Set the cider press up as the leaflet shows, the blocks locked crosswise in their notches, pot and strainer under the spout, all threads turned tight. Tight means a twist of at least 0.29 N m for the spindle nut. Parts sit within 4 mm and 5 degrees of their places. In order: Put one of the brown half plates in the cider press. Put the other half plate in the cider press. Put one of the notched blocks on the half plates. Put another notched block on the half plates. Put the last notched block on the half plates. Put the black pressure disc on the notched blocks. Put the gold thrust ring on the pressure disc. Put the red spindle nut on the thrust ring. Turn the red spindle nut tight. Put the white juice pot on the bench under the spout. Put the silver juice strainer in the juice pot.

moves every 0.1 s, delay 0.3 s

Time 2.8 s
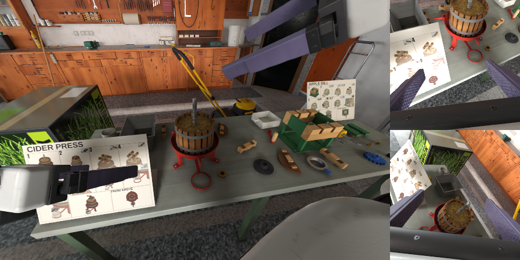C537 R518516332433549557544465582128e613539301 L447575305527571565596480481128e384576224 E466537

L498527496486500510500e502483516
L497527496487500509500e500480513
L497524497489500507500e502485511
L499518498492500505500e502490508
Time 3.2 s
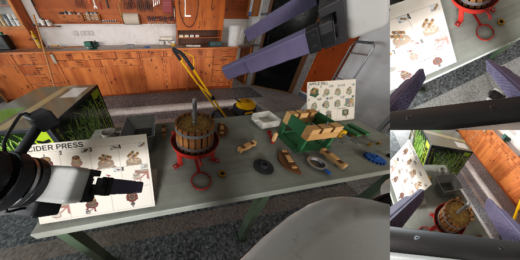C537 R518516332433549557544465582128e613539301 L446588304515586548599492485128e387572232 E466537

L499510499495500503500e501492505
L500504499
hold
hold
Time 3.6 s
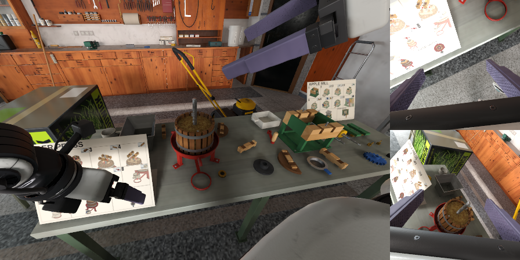C537 R518516332433549556544465583128e613539301 L445597302505594535599500486128e387565237 E466537

hold
R500497500 L500497500
R500490500e501490499 L500490500e500490500
R500483500e500483501 L500482500e500482500
R500480500e499480502 L500480500e500479500
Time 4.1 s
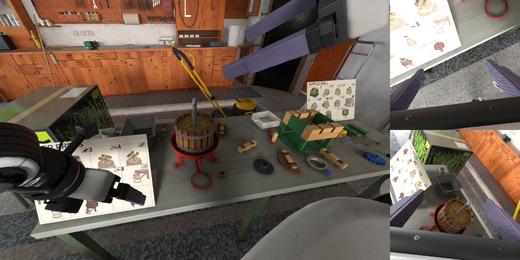C537 R518516332433549556544465583128e613539301 L445598302505594534599500486128e387564237 E466537

R500482500e499483502 L500483500e500481500
R500489500e499489502 L499489500e500488500
R500496500
hold
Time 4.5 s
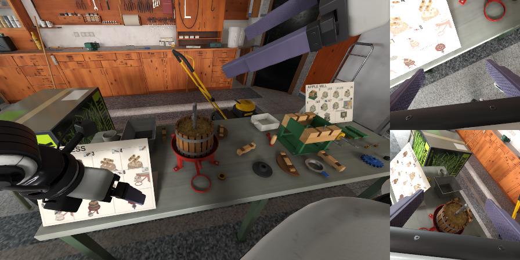C537 R517516332433549556544465582128e613538301 L445597302505594534599500486128e387564237 E466537

hold
hold
R500500500
B499500498
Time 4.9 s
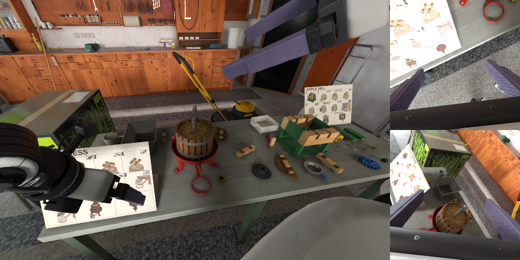C537 R518516332433549556544465583128e613539301 L445598302505594534599500486128e387564237 E466537

B497500490
B493500479
L502500500500500501500 B488500467
R502500499 B484501456
B480501447
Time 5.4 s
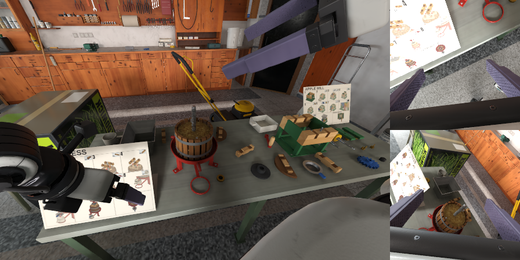C537 R518516332433549556544465583128e613539301 L445597302505594534599500486128e387564237 E466537

R501499499 B478501439
L500499500 B476501433
B474502428
B473502425
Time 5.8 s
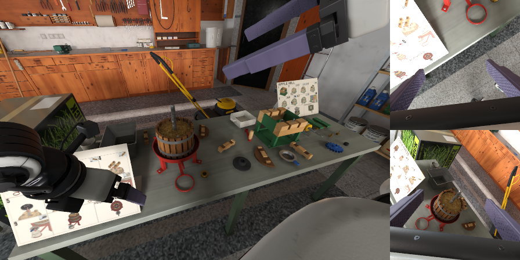C537 R518516332433549556544465583128e613539301 L445598302505594534599500486128e388564237 E466537

B473502424
R500500500 L500500500 B474502425
B474502428
B476502433
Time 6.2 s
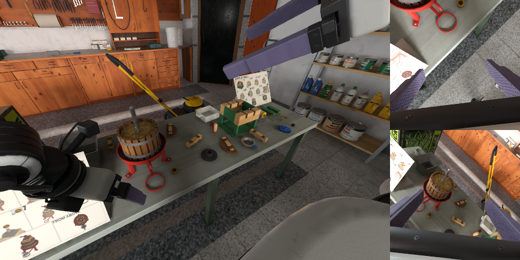C537 R518516332433548556544465583128e613539301 L445597303504594534599500486128e388564238 E466537

B478501439
B481501447
B485501456
B488500466
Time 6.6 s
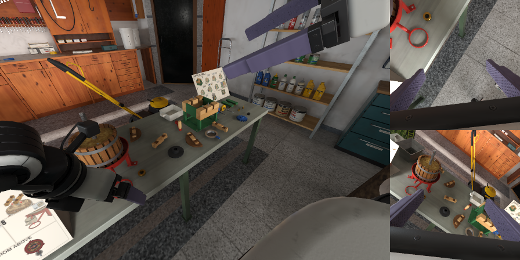C537 R518516332433548556544465583128e612540302 L445597303504594534599501486128e387564238 E466537

R498500501 L499500500 B492500478
L499500499 B496500490
R498501500 B503500496
B513500496
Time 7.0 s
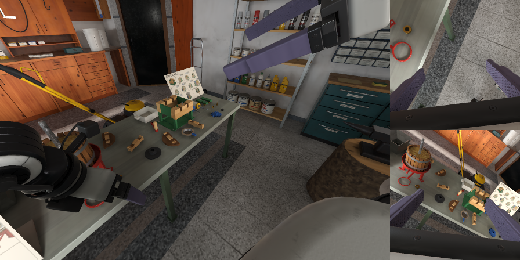C537 R518516332433548556544465583128e613540302 L445597303504594534599501486128e388564238 E466537

B525500493
B535500489
B544499486
R499500501 B552499483
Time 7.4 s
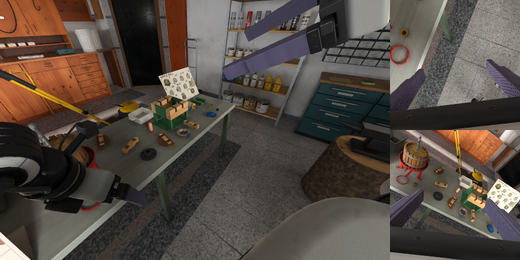C536 R518516332433548557544465582128e613539302 L445597302504594534599501486128e387564238 E466537

B559499481
B563499480
B564499480
B563499480
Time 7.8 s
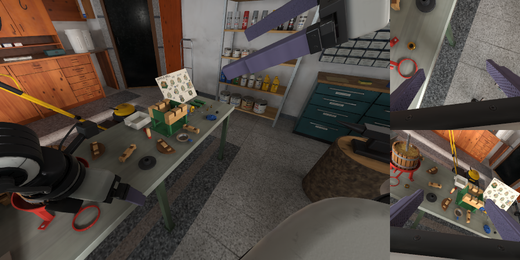C537 R518516332433548557544465582128e613539301 L445597302504594534599501486128e387564238 E466537

R501500500 B561499480
B557499481
L500500500 B551499484
B544499487
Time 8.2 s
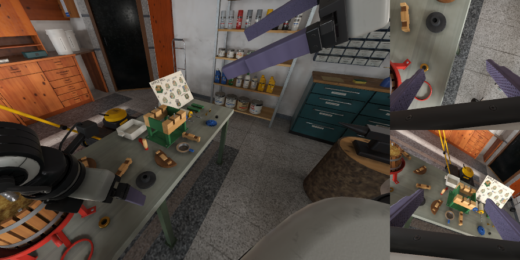C537 R518516332433549556544465583128e613539301 L445597302504594534599500486128e387564237 E466537

B534499489
B523500492
R501499498 B512500496
hold
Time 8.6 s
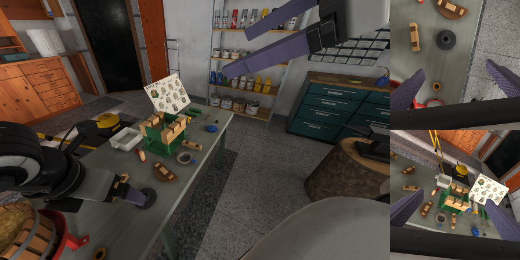C537 R518516332433549556544465583128e613539301 L445597302505594534599500486128e388564237 E466537

hold
hold
hold
hold
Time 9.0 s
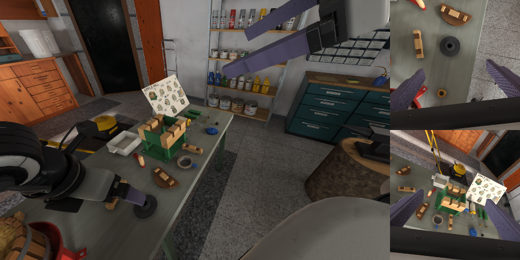C537 R518516332433549556544465583128e613539301 L445597302505594534599500486128e388564237 E466537

R496511505500500500460 L494507505500500500460
R492523510500500499460 L486515511500500501460
R486534516499501499460 L479523518500500500460
R484542519498501499500 L474528522
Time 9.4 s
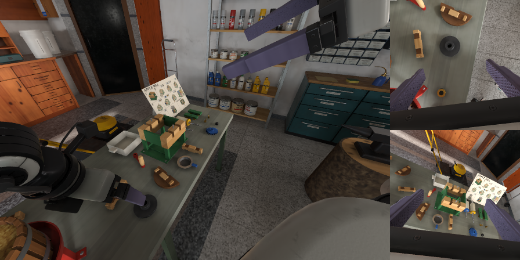C537 R518516332433549556544465583128e613539301 L445597302504594534599500486128e387564237 E466537

R483546519499501499460 L471531523501500500460
R483547519499501498460 L470531524502500500460
R483546519498501498470 L469530524501500500464
R482546519498502498500 L468530524501500500500
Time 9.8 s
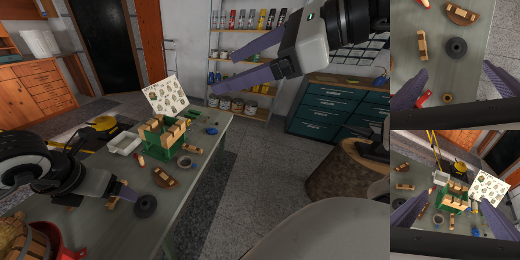C537 R512530339434550556544466583098e607552308 L436607309504594533599500486105e386567234 E466537

R482547519498502498500 L469530524
R483547518498501498500 L469530524
R483547518498502498500 L471531524502500500500
R482547518497502498500 L473534523
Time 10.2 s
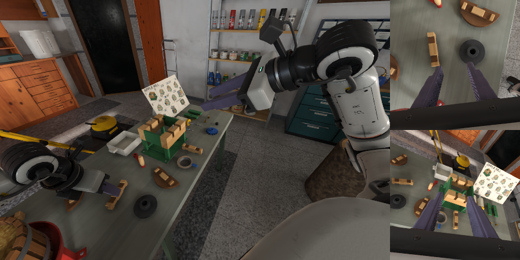C537 R504551347436553556545467583049e601567310 L423621320505594534599500485051e386571232 E466537

R481547517497502498500 L478537520
R481547516497502497500 L485537518
R482547515496503497500 L492532512
R481548514495503497500 L498523507
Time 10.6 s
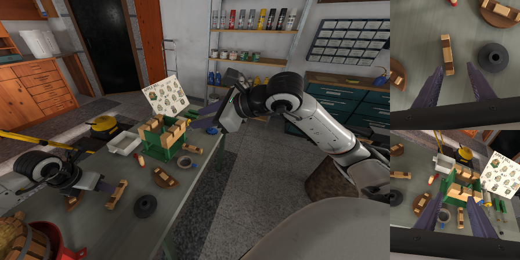C537 R496572355439557555546468583049e599576308 L410635331505594535599500485051e389575234 E466537

R480548513494503496500 L500512503
R480548512494504496500 L501504502
R480549509493505495500
R479549506491505494500
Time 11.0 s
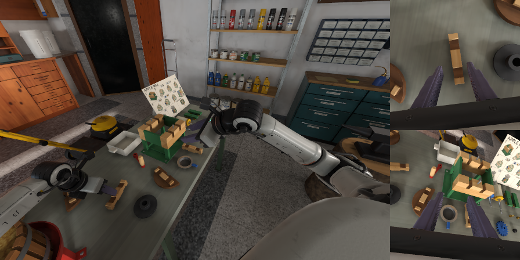C537 R488594362444563554548471583049e590585309 L405649336505594535599500485051e395579238 E466537

R478547501488506494500
R478545496487507493500
R479542492486508493500
R479539490485508493500
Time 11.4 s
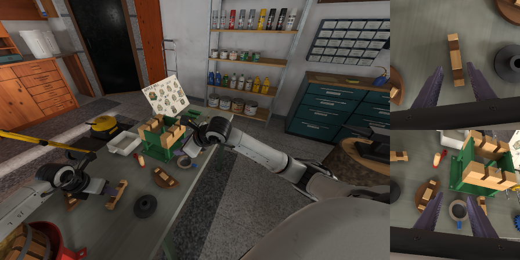C537 R479615366453573549551477583049e576594310 L406650336505593536599500485051e395579238 E466537

R480538489485508494500
R480536489486507495500e462506497
R485531492489505496500
R490524496493503498500
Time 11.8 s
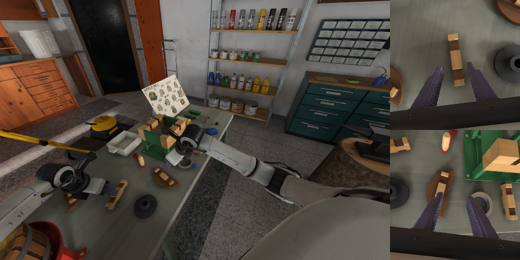C537 R469635363466587536559490580049e558599312 L406650336505593536599501486051e395579238 E466537

R495514499
R499504499500501500500
R500500499
R500500500500500500500
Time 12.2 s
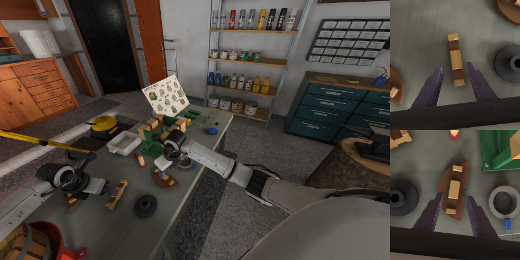C537 R462649360474594522565500576049e545600311 L406650336505593536599500486051e395579238 E466537

hold
R500502501 L500502500
R500511501 L502512501
R499522502 L504522502
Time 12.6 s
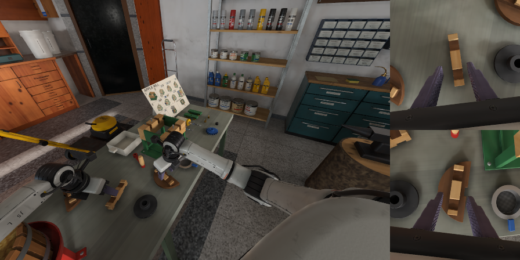C537 R462650359474594522565500576049e545601311 L406650336505593536599500485051e395579238 E466537

R498525502 L503525503
R498522502 L502523502
R499512501 L501513501
R500504500
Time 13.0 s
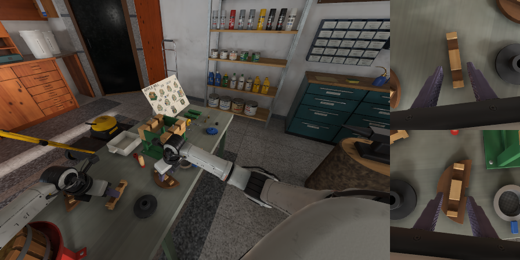C537 R461655360474594522565500576049e544601310 L406655337505593535599500485051e397581239 E466537

R500500500 L500500500
hold
R500500500500501500460 L499501500500500500460
R500500500500501500460 L500500500500500500460
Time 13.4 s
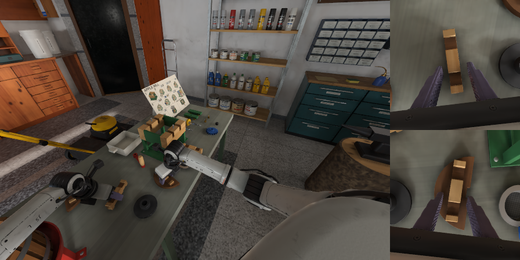C537 R461661360474594522565500576049e544602309 L407661338505593536599500485051e400583240 E466537

R500500500500500500460 L500500500500500499460
L500500500
L500500500500500500500
R500500500500500500467 L500500500500500501469
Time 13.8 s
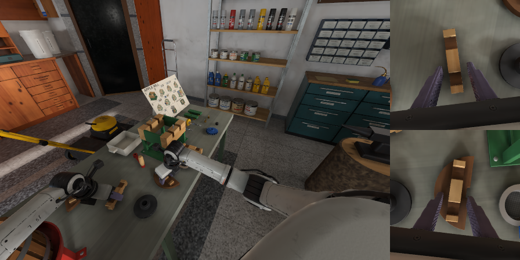C537 R461661360474594523566500575049e544602309 L407661338505593536599500485051e400583240 E466537

hold
hold
R500498500 L500498500
R500488500 L500488498
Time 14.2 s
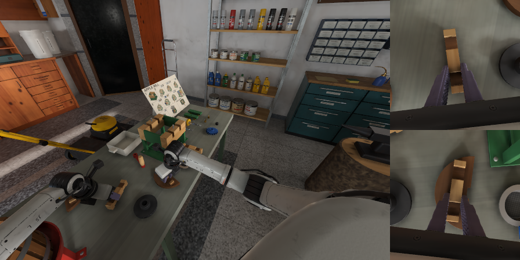C537 R461661360474594523566500575023e544602309 L407661338505593536599500485023e400583240 E466537

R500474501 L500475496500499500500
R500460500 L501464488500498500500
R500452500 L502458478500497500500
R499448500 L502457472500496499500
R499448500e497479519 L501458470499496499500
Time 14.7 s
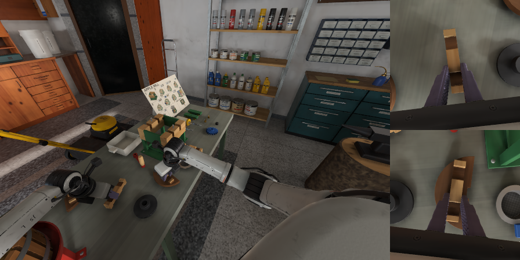C537 R461655360474594523566500575023e544601310 L407656336504593536599501486023e397581238 E466537

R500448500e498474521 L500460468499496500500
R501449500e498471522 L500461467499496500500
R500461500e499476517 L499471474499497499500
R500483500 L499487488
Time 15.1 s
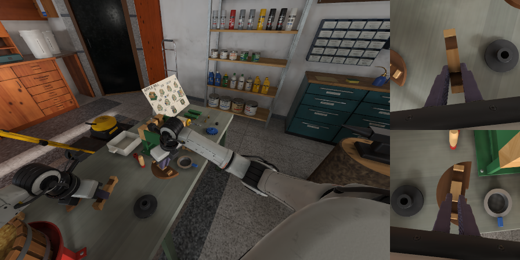C537 R461633361474594523566500575001e544594317 L407637325502593536600501492023e387576228 E466537

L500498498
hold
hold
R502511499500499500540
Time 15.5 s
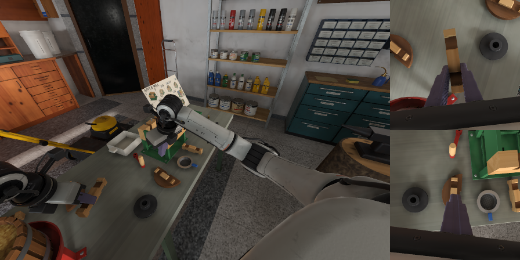C537 R461617361474594523566500575000e543585324 L407625315501593536600500496023e381572221 E466537

R504525498500498500540
R506537497500497500540
R507544497500497500540
R505547498500497500540
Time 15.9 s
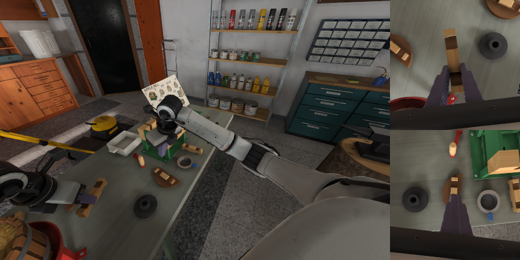C537 R461619360474594522565500576000e544586323 L407625315501593536600500496023e381572221 E466537

R502544500500497500537
R499535501500498501500
R497525501500498501500
R498513501
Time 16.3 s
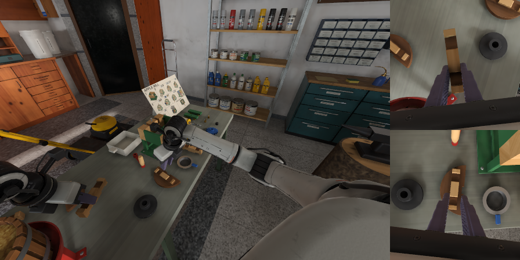C537 R464638359474594521562500579034e549592319 L407625315501593536600500496023e381572221 E466537

R500503501501500500500
hold
hold
R498512501
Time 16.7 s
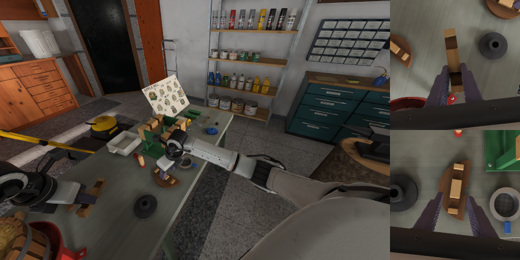C537 R463649360473594520560500580049e550595316 L407625315501593535600500496023e381572221 E466537

R497524503
R497526503500499500500
R497522501
R498513500
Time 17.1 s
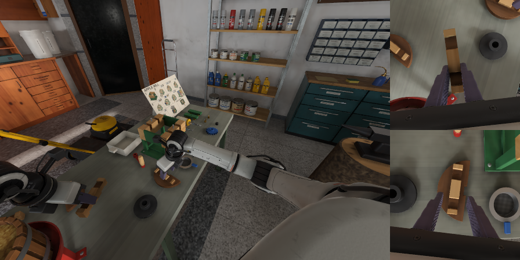C537 R463651360473594521560500580049e550595316 L407625315501593536600500496023e381572221 E466537

hold
R500500501
hold
R500500500500500500460
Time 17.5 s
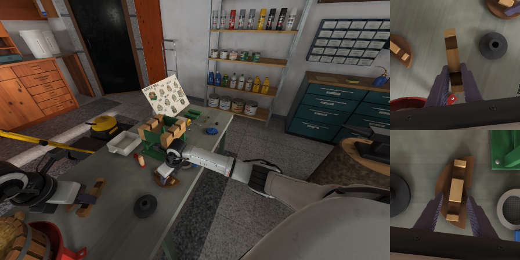C537 R462661361473594520559500581049e548597314 L407625315501593536600500496023e381572221 E466537

R500500500500500500460
R500500500500500500460
hold
R500499500500500500461
hold
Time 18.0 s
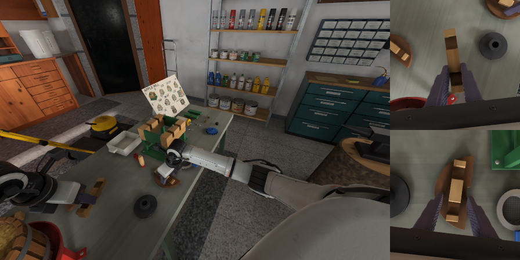C537 R462661361473594520559500581049e548597314 L407625315501593536600500496023e381572221 E466537

R500498500e499502498 L500498498
R500487500 L498493490500499500500
R499474499 L497486480500498500500
R499461500 L497479469500497500500
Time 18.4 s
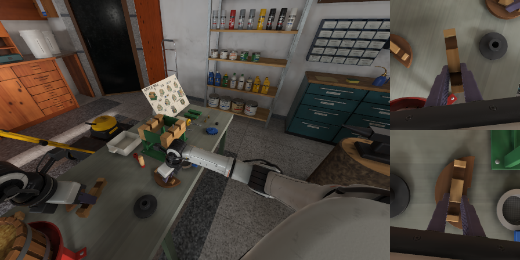C537 R462661361473594520559500581023e548597314 L407625315501593535600500496023e381572221 E466537

R500452500 L498473461500496500500
R501448500 L497470459500495500500
R500448500 L496469459499495500500
R500449500 L495469458499495499500
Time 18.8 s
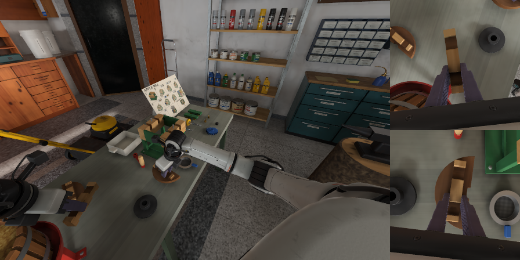C537 R462648361473594521559499581023e548595316 L406618304500593536600500500023e378570214 E466537

R500448500e490484511 L493469458499495499500
R500448500 L490470458499494500500
R499448500 L487471459499494500500
R499448500e494468516 L485471459499495500500
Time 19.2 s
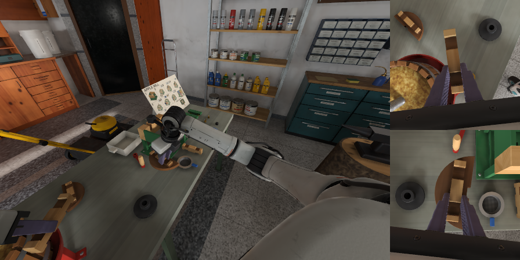C537 R462625361473594521559500581023e547588322 L404604286497593536600500508023e373564199 E466537

R499449500e500460518 L483472458499495500500
R501455500e503459516 L481474458500494499500
R500463500e503464512 L479475459500494499500
R500474500e503475507 L477477459499494500500
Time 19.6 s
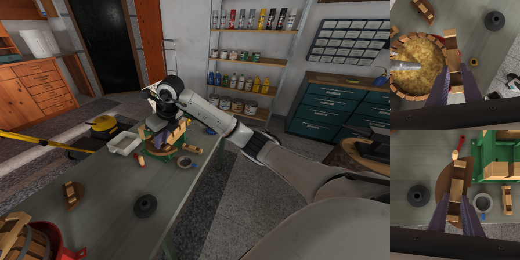C537 R462601361473594521559499581023e543577328 L398591268494593536599501516023e371555182 E466537

R500485500e502484504 L476479459499494500500
R500493500 L474480459500495500500
L473482458500495500500
L472485458500495500500e535485460
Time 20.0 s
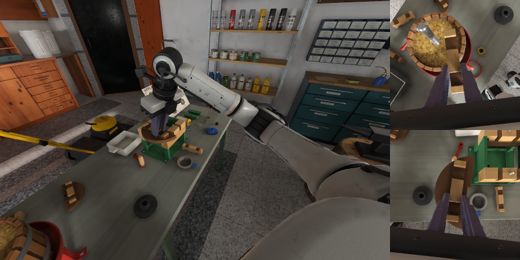C537 R462587361473594520559500581023e544562333 L388581249491593535597500525023e377545160 E466537

L472488458500495500500
L473489458500495500500
L476490460499495501500
L483491469499496501500
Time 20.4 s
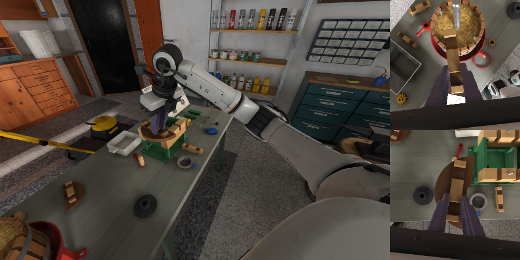C537 R462586361473594520559500581023e544560334 L376573231489593535595499532023e391535139 E466537

L490493480499497500500
L495496490
hold
hold
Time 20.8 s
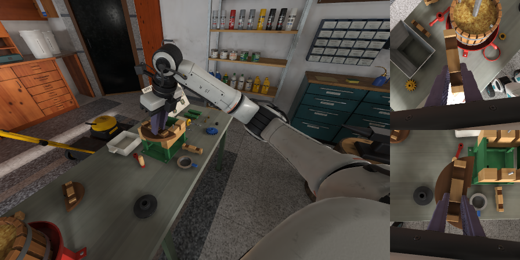C537 R462586361473594520559500581023e544560334 L367569216486593534592500538023e404532129 E466537

hold
B498500504
B492500516
B483499533
R500498498 L500499497 B475499549
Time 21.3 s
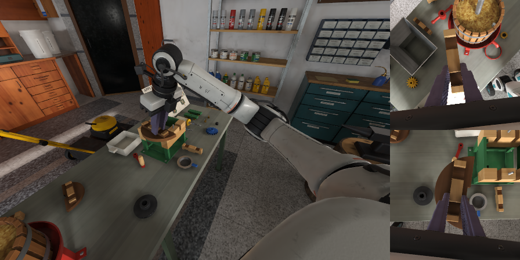C537 R462586361473594520559500581023e544560334 L366568214486593533592500539023e405532128 E466537

R499498498 B470499559
L500500498 B468498564
B469498563
B472498556
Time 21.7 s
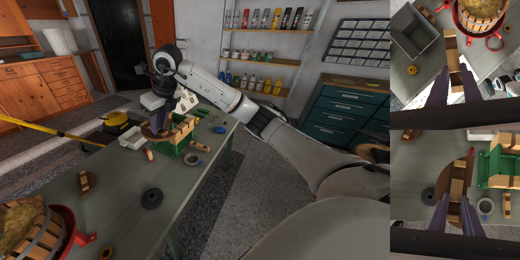C537 R462586361473594520559500581023e544560333 L366568214486593533592500539023e405532128 E466537

R501500500500500501500 B478499545
B485500530
L500500502 B494500514
R501500502 L500500503 B506500509
